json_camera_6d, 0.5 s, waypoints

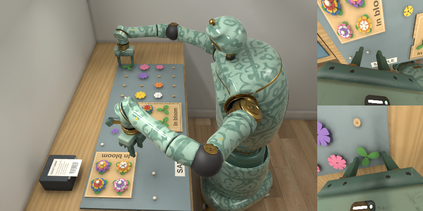R -198 -251 1564, 3 72 69, -100 -1 5, 66. L -85 167 971, 6 72 69, 51 -62 60, 39. Base. Camera 924, -2 -73 -68
{"right": {"position": [-0.198, -0.251, 1.564], "rotation": [-0.042, 0.693, -0.720, -0.999, -0.006, 0.053], "gripper": 0.066}, "left": {"position": [-0.085, 0.167, 0.971], "rotation": [-0.857, -0.320, 0.404, 0.512, -0.618, 0.597], "gripper": 0.039}, "base": [0.000, 0.000, 0.000]}

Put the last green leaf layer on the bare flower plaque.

{"right": {"position": [-0.197, -0.245, 1.571], "rotation": [-0.042, 0.693, -0.720, -0.999, -0.007, 0.053], "gripper": 0.066}, "left": {"position": [-0.085, 0.167, 0.970], "rotation": [-0.857, -0.321, 0.403, 0.512, -0.618, 0.597], "gripper": 0.039}, "base": [0.000, 0.000, 0.001]}
